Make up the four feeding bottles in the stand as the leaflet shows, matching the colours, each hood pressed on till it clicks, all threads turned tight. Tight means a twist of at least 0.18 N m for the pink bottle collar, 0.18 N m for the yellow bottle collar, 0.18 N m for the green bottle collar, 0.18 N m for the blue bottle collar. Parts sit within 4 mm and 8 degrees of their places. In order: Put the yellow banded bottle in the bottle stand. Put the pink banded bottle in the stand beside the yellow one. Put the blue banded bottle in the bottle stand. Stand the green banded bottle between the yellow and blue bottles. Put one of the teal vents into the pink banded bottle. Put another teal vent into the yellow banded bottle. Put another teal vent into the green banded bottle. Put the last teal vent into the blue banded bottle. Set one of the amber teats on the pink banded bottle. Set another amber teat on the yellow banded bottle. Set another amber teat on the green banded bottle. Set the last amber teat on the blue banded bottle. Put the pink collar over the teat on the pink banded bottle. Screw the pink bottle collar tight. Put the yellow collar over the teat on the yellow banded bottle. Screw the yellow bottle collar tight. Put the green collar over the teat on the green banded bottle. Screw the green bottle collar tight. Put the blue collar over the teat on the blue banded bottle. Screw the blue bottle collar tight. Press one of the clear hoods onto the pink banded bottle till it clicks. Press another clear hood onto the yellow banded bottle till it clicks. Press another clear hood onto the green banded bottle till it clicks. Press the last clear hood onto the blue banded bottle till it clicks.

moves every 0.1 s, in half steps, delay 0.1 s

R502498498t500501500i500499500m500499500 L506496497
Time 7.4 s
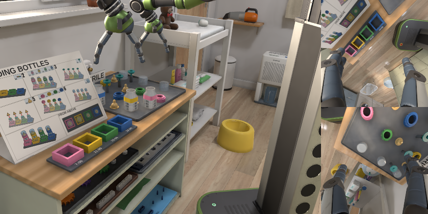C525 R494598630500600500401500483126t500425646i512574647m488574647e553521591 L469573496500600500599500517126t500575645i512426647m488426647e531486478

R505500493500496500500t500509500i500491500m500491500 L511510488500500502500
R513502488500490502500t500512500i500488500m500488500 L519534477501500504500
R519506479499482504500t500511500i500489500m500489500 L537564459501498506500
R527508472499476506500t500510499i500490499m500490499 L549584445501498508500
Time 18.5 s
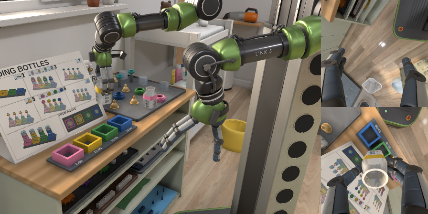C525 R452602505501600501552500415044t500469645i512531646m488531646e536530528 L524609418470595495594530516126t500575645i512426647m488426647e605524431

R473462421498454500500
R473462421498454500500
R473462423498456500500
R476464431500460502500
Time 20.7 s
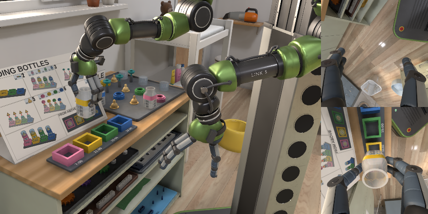C525 R443606481500600500586500449044t500469645i512531646m488531646e529541520 L523624418470595495594530516126t500575645i512426647m488426647e604537431

R502548502e500552500 L504550501e500552500
R502550502e500552500 L502550502e500552500
R502550502e500552500 L502552502e500552500
R502550502e500552500 L500550500e500552500
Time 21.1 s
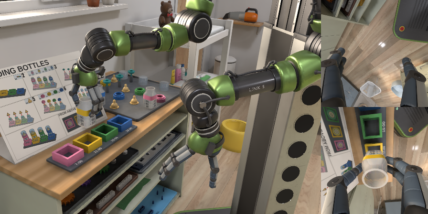C525 R443615481500600500586500449044t500469645i512531646m488531646e529551520 L524633418470595495594530516126t500575645i512426647m488426647e604546431

R502544502e500552500 L500544500e500552500
R502530500e500546500 L502532500e504544501
R502514500
hold
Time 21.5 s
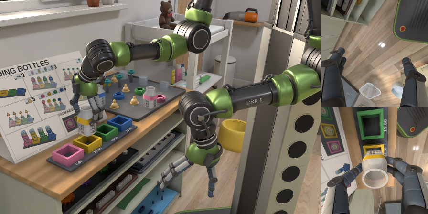C525 R443621481500600500586500449044t500469645i512531646m488531646e529559521 L524639418470595495594530516126t500575645i512426647m488426647e605554431

hold
hold
R500500502
hold
R500504502
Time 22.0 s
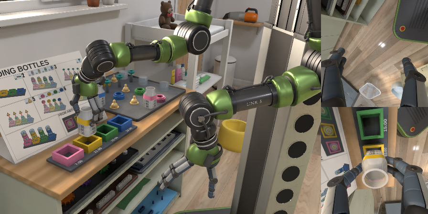C525 R443621481500600500586500449044t500469645i512531646m488531646e529559520 L524639418470595495594530516126t500575645i512426647m488426647e605554431

R500516502
R498532502
R500546502
R500552500
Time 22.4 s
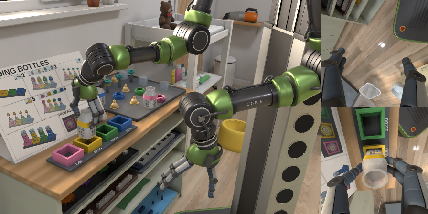C525 R442626481500600500586500449044t500469645i512531646m488531646e528558520 L524639418470595495594530516126t500575645i512426647m488426647e605554431

R502548500
R502538500
R502526502
R502516502
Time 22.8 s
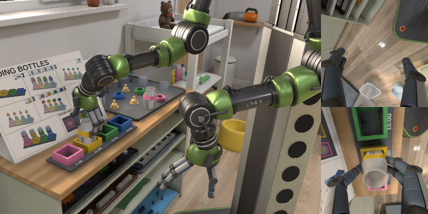C525 R442634481500600500586500449044t500469645i512531646m488531646e527558519 L524639418470595495594530516126t500575645i512426647m488426647e605554431

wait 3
Rt500510498i500491498m500491498
Rt500502500i500498500m500498500
Rt500499500i500501500m500501500
Rt500498500i500503500m500503500
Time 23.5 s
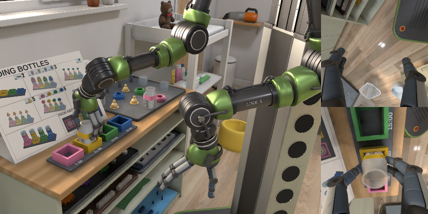C525 R442634481500600500586500449047t500468645i512532647m488532647e527558519 L524639418470595495594530516126t500575645i512426647m488426647e605554431

Rt500498500i500503500m500503500
hold
R500494500t500496500i500504500m500503500
R502472502t500496500i500503500m500503500
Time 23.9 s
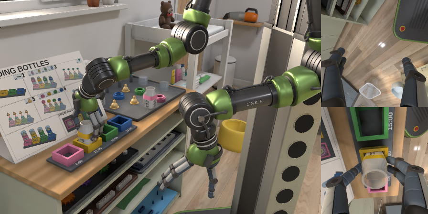C525 R442635481500600500586500449052t500466645i512534647m488534647e527558519 L524639418470595495594530516126t500575645i512426647m488426647e605554431

R502448502
R502426502
R505418507500504500500t500495500i500504500m500504500
R516430528500516500500m500504500
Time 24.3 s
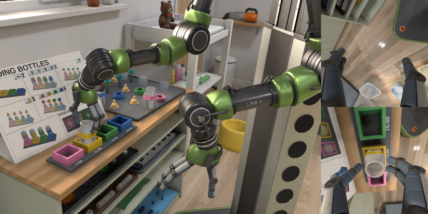C525 R443624482500600500585500448058t500462645i512537647m488537647e529559521 L524639418470595495594530516126t500575645i512426647m488426647e605554431

R529450552500528500500
R543470575500540498500
R548482586500546498500
R553490592502548500500
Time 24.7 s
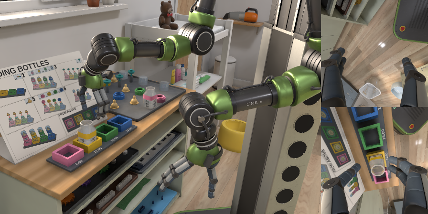C525 R449617493500600499573500432064t500459645i512540646m488540647e535560526 L524639418470595495594530516126t500575645i512426647m488426647e605554431

R554494596502548500500
R554496596502548500500
R553496594500548500500
R553496594502548500500
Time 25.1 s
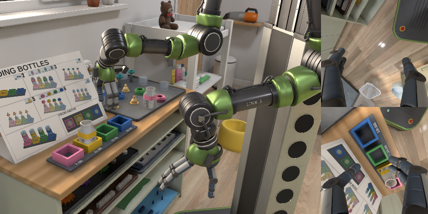C525 R458616509500600500550500414065t500458645i512540646m488540647e544562532 L524639418470595495594530516126t500575645i512426647m488426647e605554431

R553496594502548500500
R554496596502546498500
R554496596500546498500
R553494594500548500500
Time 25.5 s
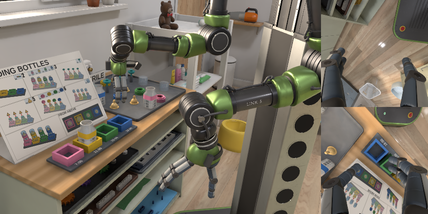C525 R467615526500600499524499403065t500458645i512540646m488540647e553562535 L524639418470595495594530516126t500575645i512426647m488426647e605554431

R553496594502548500500
R553496594502548500500
R553496594502548500500
R553496594502548500500
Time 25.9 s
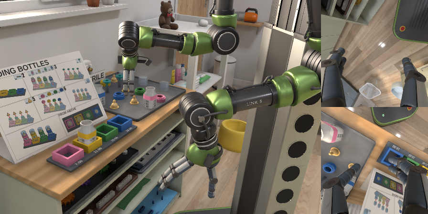C525 R476615542500600499495499400065t500458645i512540646m488540647e560561535 L524639418470595495594530516126t500575645i512426647m488426647e605554431

R553496594502548500500
R553496594502546500500
R553496594502548498500
R553498594502548498500
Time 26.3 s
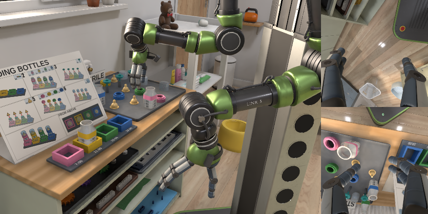C525 R485614558500600499467499406065t500458645i512540646m488540647e565560532 L524639418470595495594530516126t500575645i512426647m488426647e605554431

R548502588502546500500
R543508577502540500500
R532516558502530500500
R519526534502518500500
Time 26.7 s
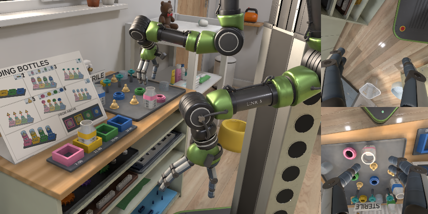C525 R493615572500600499444499417065t500458645i512540646m488540647e564560529 L524639418470595495594530516126t500575645i512426647m488426647e605554431

R508530515
R503524504
R500514500
hold
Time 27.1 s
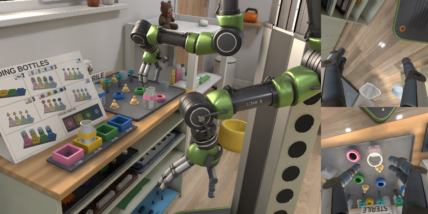C525 R494620574500600500442500419065t500458645i512540646m488540647e564560528 L524639418470595495594530516126t500575645i512426647m488426647e605554431

hold
hold
R502518500
R504538497498498498500
R504558497
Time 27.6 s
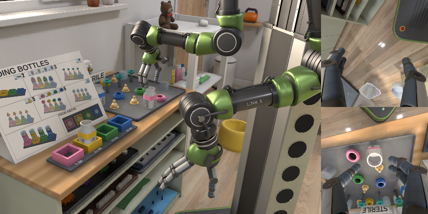C525 R494621574500600500442500419065t500458645i512540646m488540647e563560528 L524639418470595495594530516126t500575645i512426647m488426647e605554431

R502566498
R502562500
R502552500t500504500i500496500m500496500
R502538500t500505500i500495500m500495500
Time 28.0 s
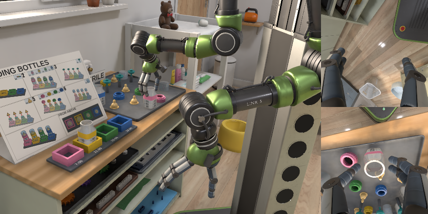C525 R494632574501600499442500418065t500458645i512540646m488540647e562561529 L524639418470595495594530516126t500575645i512426647m488426647e605554431

R502524500
R502512500t500505500i500495500m500495500
Rt500505500i500495500m500495500
Rt500505500i500495500m500495500
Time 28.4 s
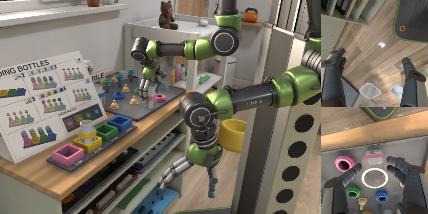C525 R494637574501600499442500418054t500464645i512535647m488535647e562561529 L524639418470595495594530516126t500575645i512426647m488426647e605554431

Rt500505500i500495500m500495500
Rt500505500i500495500m500495500
Rt500502500i500498500m500498500
Rt500509498i500494498m500494498
R500496498t500515496i500489497m500489497
R499480494500496500500t500517495i500487497m500487497
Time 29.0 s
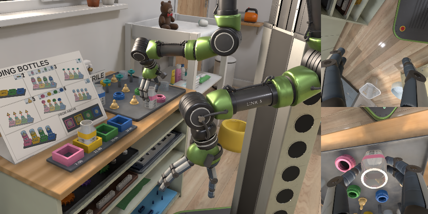C525 R494637574501600499442500418046t500468645i512531646m488531646e562561529 L524639418470595495594530516126t500575645i512426647m488426647e605554431

R492462485500492500500i500487497m500487497
R476450457500480502500t500516496
R460448427500470500500
R446454402500460500500
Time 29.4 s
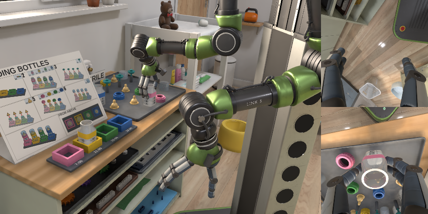C525 R491630569500600500448500414045t500469645i512531646m488531646e564560530 L524639418470595495594530516126t500575645i512426647m488426647e605554431

R441460395500458500500
R439466391498458500500
R438468389498458500500
R438468389498458500500
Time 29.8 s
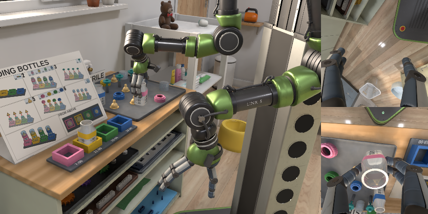C525 R481624551501600501471501404045t500469645i512531646m488531646e561561534 L524639418470595495594530516126t500575645i512426647m488426647e605554431

R438466389498456500500
R438466389498456500500
R436468390498458500500
R436468390498458500500
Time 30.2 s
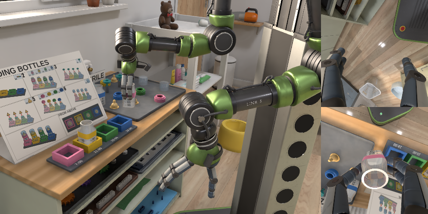C525 R471618532501600501497501400045t500469645i512531646m488531646e552562535 L524639418470595495594530516126t500575645i512426647m488426647e605554431

R438468389498458500500
R438466389498458500500
R438466389498458500500
R439466391498458500500
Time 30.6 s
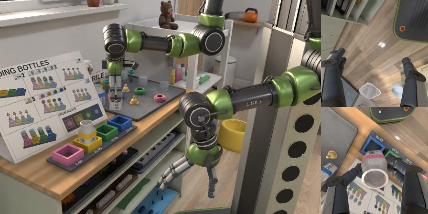C525 R459613513501600501522501402045t500469645i512531646m488531646e540561530 L524639418470595495594530516126t500575645i512426647m488426647e605554431

R441466391498458500500
R441466391498458500500
R441466391498458500500
R441466391498458500500
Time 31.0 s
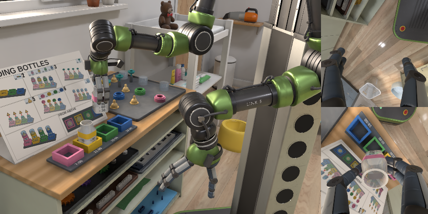C525 R449607494501600501546500411045t500469645i512531646m488531646e528558521 L524639418470595495594530516126t500575645i512426647m488426647e605554431

R441468393498458502500
R441476391498458502500
R441492395498458502500
R449528408498456500500
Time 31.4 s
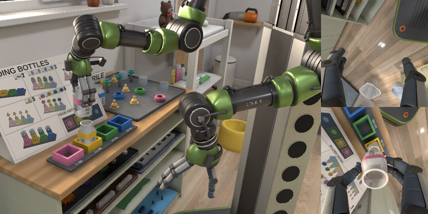C525 R438602475501600501567500425045t500469645i512531646m488531646e518553511 L524639418470595495594530516126t500575645i512426647m488426647e605554431

R460564427498458500500
R476584455498464500500
R489582477498472502500
R499566494498482502500
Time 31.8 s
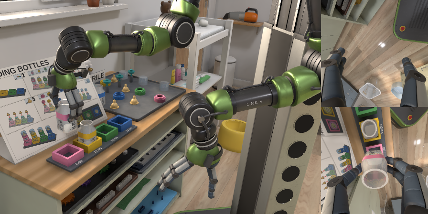C525 R431613463501600501582500443045t500469645i512531646m488531646e513549505 L524639418470595495594530516126t500575645i512426647m488426647e605554431

R502548500
R502530502
R502516502
R502506502498500500500
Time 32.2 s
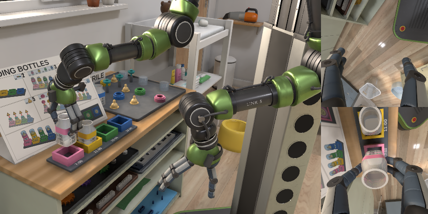C525 R431621462500600500586500448045t500469645i512531646m488531646e512549505 L524639418470595495594530516126t500575645i512426647m488426647e605554431

hold
hold
hold
hold
